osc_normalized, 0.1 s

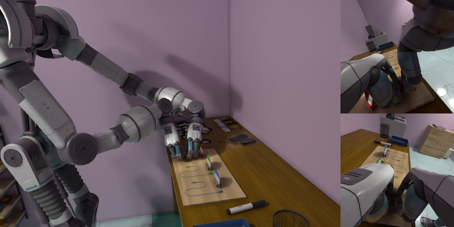R 574 66 16, 28 9 -96, -3 -99 -10, 0, tips 23 47 133, 27 67 136, 9 55 83. L 607 65 10, -26 -23 -94, -16 97 -19, 0, tips 24 -45 133, 27 -69 135, 9 -54 93. Base. Camera 622 -949 535, -8 96 -28, 99 6 -8

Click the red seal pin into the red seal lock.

[0.000, 0.000, 0.000, 0.000, 0.000, 0.000, 1.00, 0.000, 0.000, 0.000, 0.000, 0.000, 0.000, 0.000, 0.000, 0.000, 0.000, 0.000, 0.000, 0.000, 0.000, 0.000, 1.00, 0.000, -0.006, 0.001, 0.001, 0.008, 0.000, 0.000, 0.000, 0.000, 0.000, 0.000, 0.000]
